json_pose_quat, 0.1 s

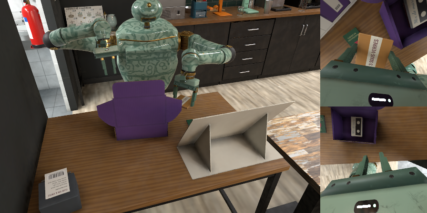R 446 -215 261, 33 9 -94, 27 -96 1, 33. L 569 129 137, 14 -14 -98, -69 -72 0, 89. Base. Camera 1506 -111 739, -83 11 -55, 14 99 -1
{"right": {"position": [0.446, -0.215, 0.261], "rotation": [0.020, -0.975, -0.136, -0.174], "gripper": 0.033}, "left": {"position": [0.569, 0.129, 0.137], "rotation": [0.039, 0.924, -0.369, 0.093], "gripper": 0.089}, "base": [0.000, 0.000, 0.000]}

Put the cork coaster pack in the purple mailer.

{"left": {"position": [0.575, 0.083, 0.139], "rotation": [0.032, 0.950, -0.295, 0.098], "gripper": 0.078}}
